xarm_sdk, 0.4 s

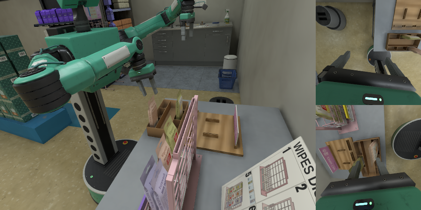R 476 -71 226, 25 5 -97, -95 -17 -26, 48. L 496 350 393, 0 0 -100, 0 -100 0, 110. Base. Camera 875 -636 562, -46 72 -51, 87 49 -9
right.set_servo_cartesian([476.1, -70.6, 225.7, -165.2, 0.2, -79.6])
right.set_gripper_position(371)
left.set_servo_cartesian([496.3, 350.2, 393.1, 180.0, 0.1, 0.0])
left.set_gripper_position(850)
base.move(0.0, 0.0, 0.0)

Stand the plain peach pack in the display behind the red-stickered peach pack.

right.set_servo_cartesian([474.9, -71.0, 200.4, -165.2, 0.2, -79.6])
left.set_servo_cartesian([496.3, 350.0, 393.2, 180.0, 0.2, 0.0])
base.move(0.1, 0.0, 0.0)
